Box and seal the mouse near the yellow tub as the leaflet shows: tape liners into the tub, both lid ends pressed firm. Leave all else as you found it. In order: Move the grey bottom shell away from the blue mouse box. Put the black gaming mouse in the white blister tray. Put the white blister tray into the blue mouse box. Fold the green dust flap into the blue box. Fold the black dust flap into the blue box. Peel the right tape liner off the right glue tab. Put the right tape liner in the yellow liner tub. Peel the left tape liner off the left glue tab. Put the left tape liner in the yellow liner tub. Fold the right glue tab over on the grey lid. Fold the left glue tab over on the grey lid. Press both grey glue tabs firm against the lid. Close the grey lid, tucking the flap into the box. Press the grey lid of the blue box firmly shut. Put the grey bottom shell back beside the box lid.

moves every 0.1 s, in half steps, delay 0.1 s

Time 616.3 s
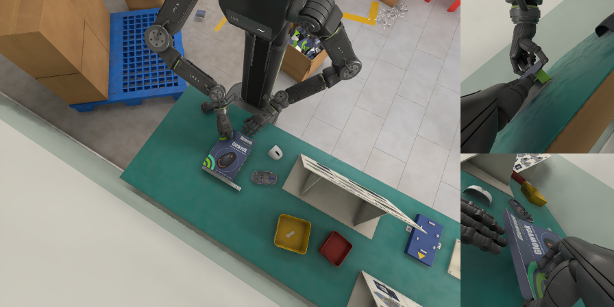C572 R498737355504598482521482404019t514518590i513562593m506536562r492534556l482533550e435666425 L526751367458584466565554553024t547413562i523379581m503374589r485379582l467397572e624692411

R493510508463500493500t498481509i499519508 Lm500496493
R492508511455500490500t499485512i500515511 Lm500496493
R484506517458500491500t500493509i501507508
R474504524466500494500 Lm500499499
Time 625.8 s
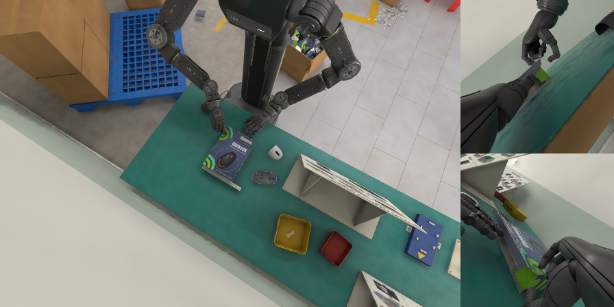C572 R492737359510588454519453414018t513518590i514561591m506536563r491534556l482533551e430682445 L526752366459584466565554553026t547413562i523379581m504370585r485379582l467397572e623692410

R499478503503500501500t498493501i499507500 Lm500499498
R497454504507500501500t499488505i499512505 Lm500500499
R498434501512500501500t500486510i499516512
R502428495514502502500t501487511i500510511 Lm500499499
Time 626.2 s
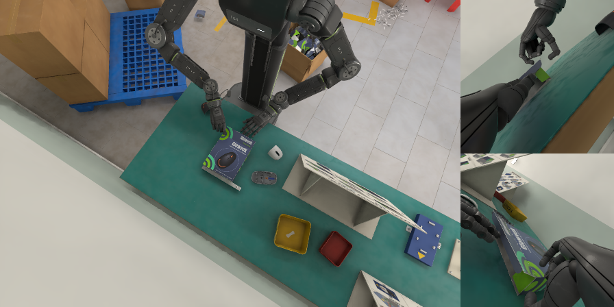C572 R492734359510589455519454413028t512511592i513568593m506536563r491534556l482533551e429680444 L526752366458584466565554553025t547413562i523379581m504371585r485379582l467397572e623692410

R517440481517504503500e496438440 Lm500499500
R535456466521508503500i500502502 Lm500498499
R549472454524512504500t500499501 Lm499501501
R555478447524514504500
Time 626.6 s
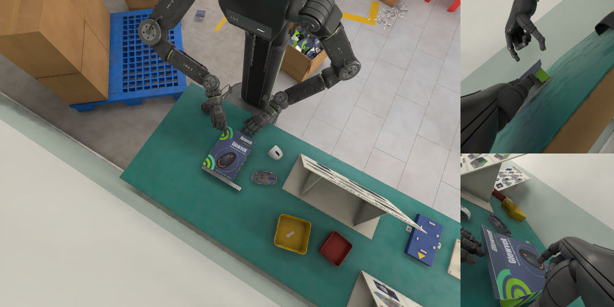C572 R493724356508593464517463409047t513498603i513579604m506536563r491534556l482533551e427670436 L526752366459584466565554553026t547413562i523379581m504370585r485379582l467397572e623692410

R554484450522512505500
R551490453517512503500 Lm500500501
R544502466 Lm500499500
R533514476e543506470
